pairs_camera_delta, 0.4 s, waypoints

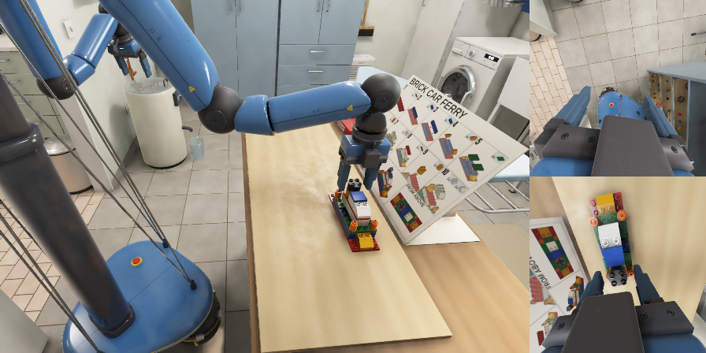R 217 16 683, -2 79 61, -100 4 -9, 55. L -513 -418 1133, 6 65 75, 96 17 -21, 94. Base. Camera 531, 2 -79 -61

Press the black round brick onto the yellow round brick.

R: position x=-8 y=-29 z=-22 rotation rx=-0.2 ry=+0.8 rz=-1.1 | L: position x=+0 y=+0 z=+0 | base forward=+0 left=+0 turn_left=+0.0
